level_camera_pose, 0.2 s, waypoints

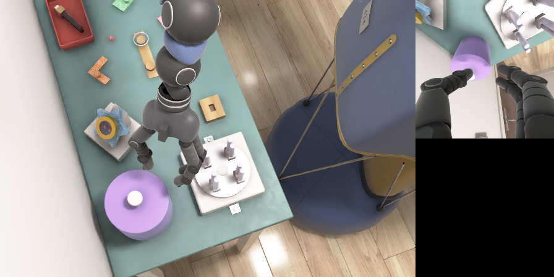R -88 1009 271, -14 88 -45, 95 -1 -33, 50, tips 0 -37 177, 15 35 178, -15 36 178. Camera 1202, 0 95 31, 100 0 0
R478752318486588455595499467050t500500500i500500500m500500500

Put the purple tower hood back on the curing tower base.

R472752314473587458583500444050t500501500m500499500
